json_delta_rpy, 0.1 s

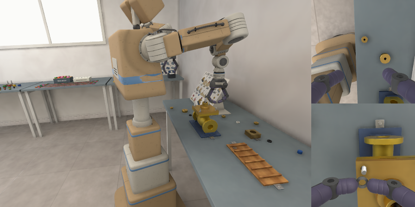R 400 -202 182, 0 -1 -100, -95 32 0, 10, tips 0 -14 130, 0 12 131. L 326 251 316, 0 0 -100, 97 -23 0, 50, tips 0 33 146, 0 -33 147. Base. Camera -219 -879 504, 32 89 -34, 93 -36 -5

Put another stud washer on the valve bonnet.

{"right": {"position": {"x": -0.3, "y": 0.4, "z": -3.4}, "rotation": {"roll": 0.1, "pitch": 0.0, "yaw": 0.2}, "grip": 0.00}}
